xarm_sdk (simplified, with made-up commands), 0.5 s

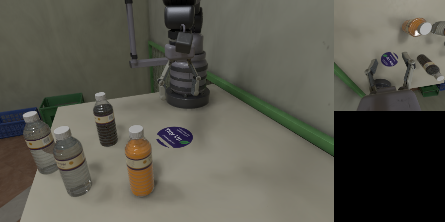R 414 -195 974, 0 0 -100, 0 -100 0, 63. Camera 796 -336 1142, -85 25 -47, 29 96 -2
arm.set_servo_cartesian([413.5, -194.7, 973.6, -180.0, 0.0, 0.0])
arm.set_gripper_position(577)

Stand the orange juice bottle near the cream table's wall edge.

arm.set_servo_cartesian([447.1, -291.4, 959.9, -180.0, 0.0, 0.0])
arm.set_gripper_position(573)
